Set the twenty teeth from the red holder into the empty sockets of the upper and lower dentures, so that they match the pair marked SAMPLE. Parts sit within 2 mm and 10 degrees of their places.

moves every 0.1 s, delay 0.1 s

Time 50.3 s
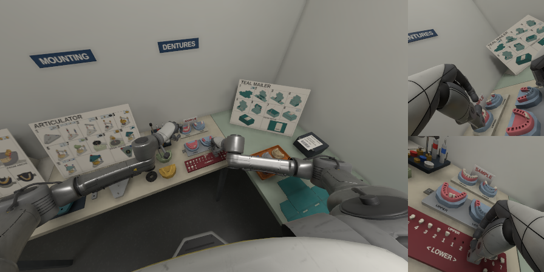C548 R515665366486599498469498595000t518541622i519560624m507547576r489544567e610610304 L468636376528582550460557428000t518461622i519437624m507453580r489457571e377604277 E488548

R490481503500488500500
R481478507500478500500
R472482512500470499500e490461540
R465488515499465500500e480457547
R461493516499462500500
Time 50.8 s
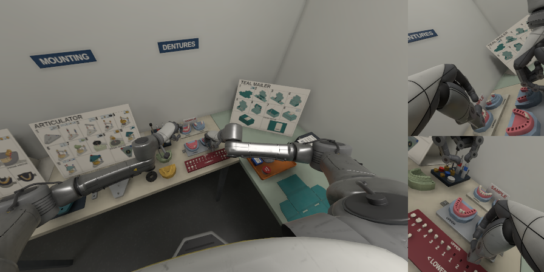C548 R504658370489599492433499574000t518541622i519560624m507547576r489544567e606595319 L468636376528582550460557428000t518461622i519437624m507453580r489457571e377605277 E488548

R462496516500463501500
R467496514500466501500
R474496511500470501500
R485500506500481501500
R495504501
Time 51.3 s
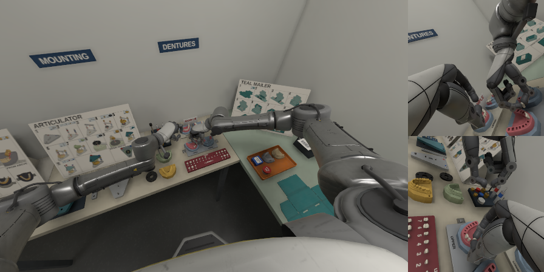C548 R490657377495599487404498528000t518541622i519560624m507547576r489544567e589577337 L469636376528582550460557428000t518461622i519437624m507453580r489457571e378604276 E488548

R500504499500498500500
hold
R500499499
hold
hold
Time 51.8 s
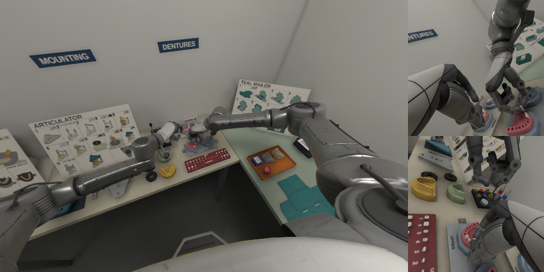C548 R489658377495599487404498527000t518541622i519560624m507547576r489544567e588577338 L469636376528582550460557428000t518461622i519437624m507453580r489457571e377604276 E488548

R500502499
R500505499
R500506498
R499504499
R500502499
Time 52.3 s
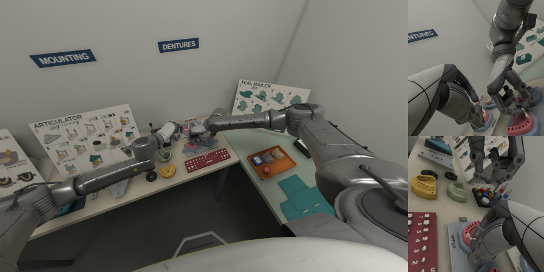C548 R489661377495599487404499527000t518541622i519560624m507547576r489544567e587579338 L469636376528582550460557428000t518461622i519437624m507453580r489457571e377604276 E488548

R500501499
R500501498
R500501498
hold
R500500499
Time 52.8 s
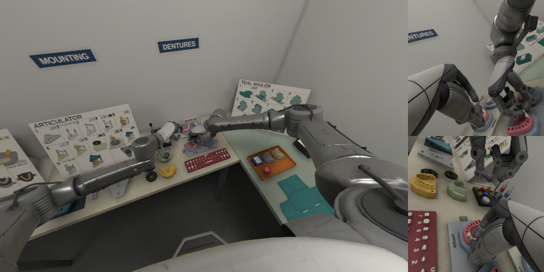C548 R489662377495599487404498527000t518541622i519560624m507547576r489544567e587579337 L469636376528582550460557428000t518461622i519437624m507453580r489457571e377604276 E488548

hold
hold
Rm500500499
Rt500501500i500499500
Rt500499500i500501500m500500501
Rm500500501
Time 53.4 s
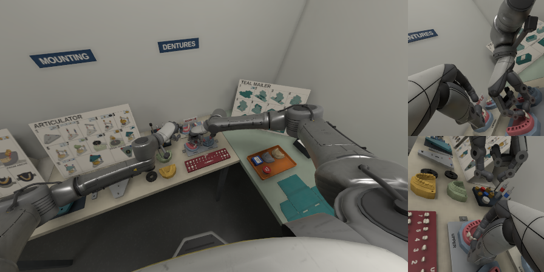C548 R489662377495599487404498527000t518540622i519560623m507547576r489544567e587579338 L469636376528582550460557428000t518461622i519437624m507453580r489457571e377604276 E488548

Rt500499500i500502500
Rt500498500
Rt499496500i499504500
Rt499496500i499504500
Rt499496500i499504500
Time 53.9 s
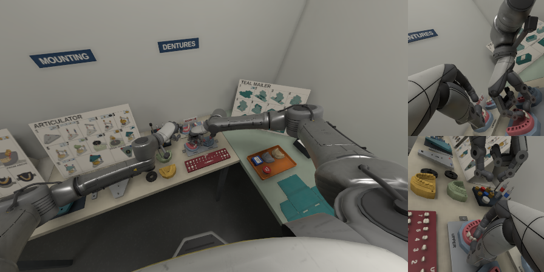C548 R489662377495599487404499527002t517537622i519563623m507547577r489544567e587579337 L469636376528582550460557428000t518461622i519437624m507453580r489457571e377604276 E488548

Rt500499500
R500498498m500500502r500500502
R500493498500501500500t500501500r500500503
R502489498500503500500m499500502
R512487495500512500500m499500502r500500502
R523488491500522500500
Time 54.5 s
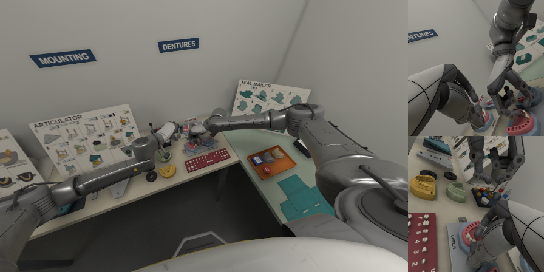C548 R490659377495599487405499530004t517536622i518566623m507547579r489544570e591578336 L469636376528582550460557428000t518461622i519437624m507453580r489457571e378604276 E488548

R535492485500530500500
R543497482500535500500
R546502481501537501500i500499500
R545506482501537501500
R539513485500535500500
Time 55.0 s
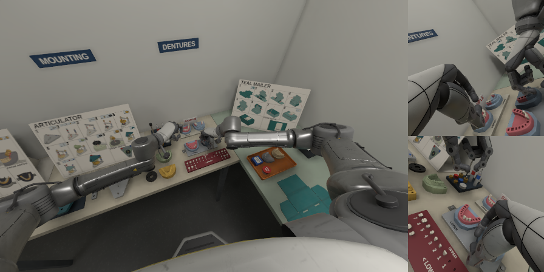C548 R509657369488599493437498578004t517536622i518566623m507547580r489544571e612594315 L468636376528582550460557428000t518461622i519437624m507453580r489457571e377604276 E488548

R531519488500530499500
R517520492500519499500
R506515496500509499500
R501508499
hold
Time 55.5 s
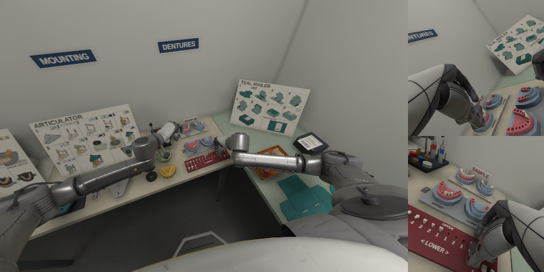C548 R520665366486599497469499595004t517536622i518566623m507547580r489544571e614605304 L468636376528582550460557428000t518461622i519437624m507453580r489457571e377604277 E488548

hold
hold
R500503499
R500507499
R500507499
R500505499501500501500
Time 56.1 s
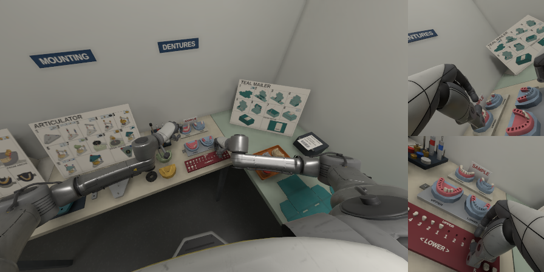C548 R520667366487599497469499595004t517536622i518566623m507547580r489544571e614607304 L468636376528582550460557428000t518461622i519437624m507453580r489457571e377604277 E488548

R500503500
hold
R500500499
Rt500501500
Rt501504500i501496500
hold
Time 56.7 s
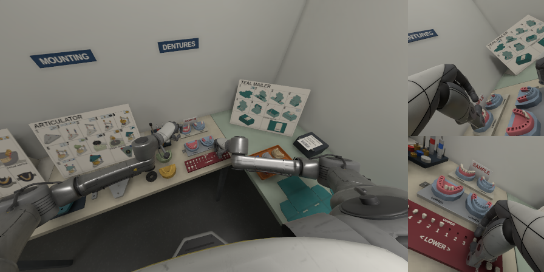C548 R520668366486599498469498595002t518537622i519565623m507547580r489544571e614608303 L468636376528582550460557428000t518461622i519437624m507453580r489457571e377604277 E488548

Rt500504500i500496500
Rt501504501i500496501
Ri500496501
Rt500501499i500499499
Rm500500498r500500498
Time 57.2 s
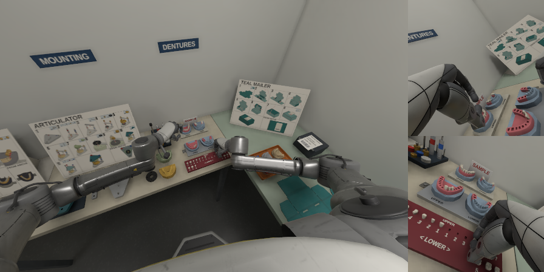C548 R520668366486599498469498595000t518541623i519561624m507547580r489544571e614607303 L468636376528582550460557428000t518461622i519437624m507453580r489457571e377604277 E488548

Rm500500497r500500497
Rt500503500i500498500m500500497
Rt500503500m500500498r500500498
hold
hold
R500499499
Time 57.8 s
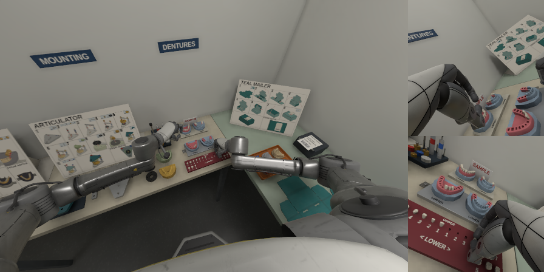C548 R520668366486599498469498595000t518541622i519561624m507547576r489544568e614608303 L468636376528582550460557428000t518461622i519437624m507453580r489457571e377604277 E488548

R500498499
R500497499
R500496499
R500496499
R500496499
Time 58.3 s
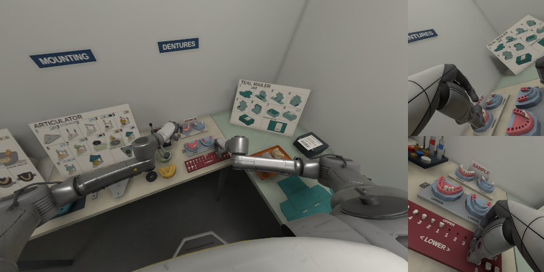C548 R520667366486599498469498595000t518541622i519561624m507547576r489544567e614607303 L468636376528582550460557428000t518461622i519437624m507453580r489457571e377604277 E488548

hold
hold
hold
R499493499500499499500
R497487500500497499500
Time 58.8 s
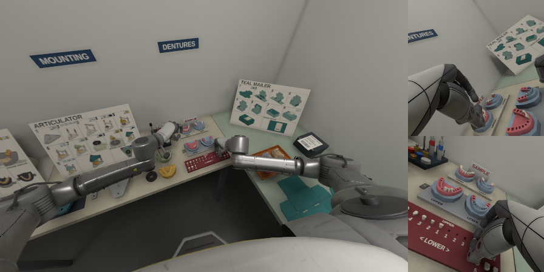C548 R520666366486599498469498595000t518541622i519561624m507547576r489544567e614606304 L468636376528582550460557428000t518461622i519437624m507453580r489457571e377604277 E488548

R489481504500487500500
R478478508500475500500
R466480514500465500500e485456546
R458485517499459500500
R457490519499459500500
